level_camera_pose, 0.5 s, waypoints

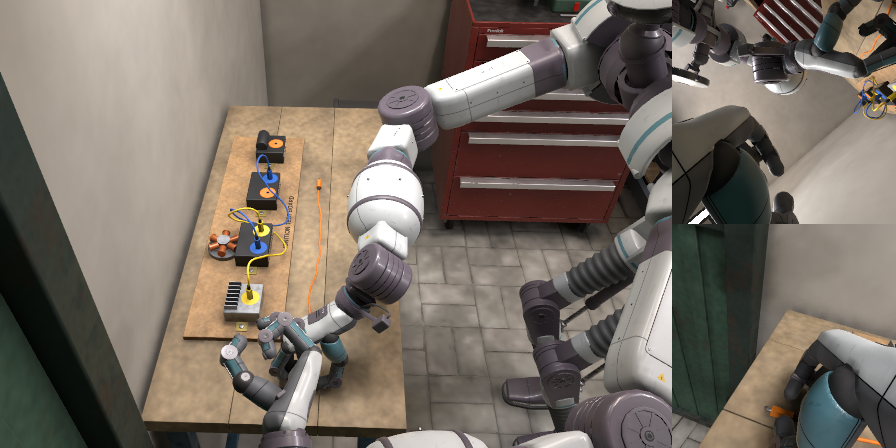R -43 966 601, -3 93 -35, -100 -3 2, 10, tips 24 36 134, 26 81 136, 9 54 93. L -120 698 531, -68 -25 69, -72 1 -70, 11, tips 24 -36 133, 26 -80 135, 9 -54 92. Base. Camera 972, 1 68 73, 100 -1 0
R489742400497593465400497502010t500500500i500500500m500500500 L470675383432475569428501430011t500500500i500500500m500500500 B500500500

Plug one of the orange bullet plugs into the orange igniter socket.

R489744400497593464400497502011t500499500 L470674383432475569428501430011
